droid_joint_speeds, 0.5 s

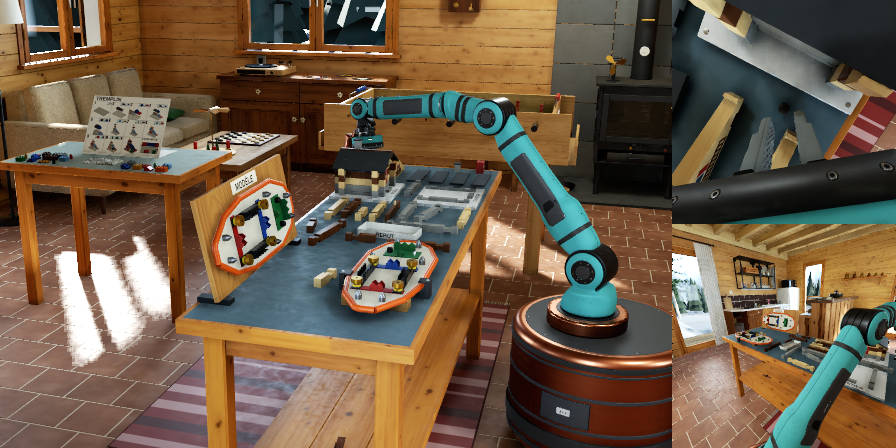R joints 46 35 62 8 96 29, 698 -606 52, -7 27 -96, 96 27 0, 24. Base. Camera 1210 2408 735, -12 -95 -28, -99 12 0

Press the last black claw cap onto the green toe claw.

[-0.01, -0.02, 0.13, 0.00, -0.12, -0.01, 0.78, 0.000, 0.000, 0.000]
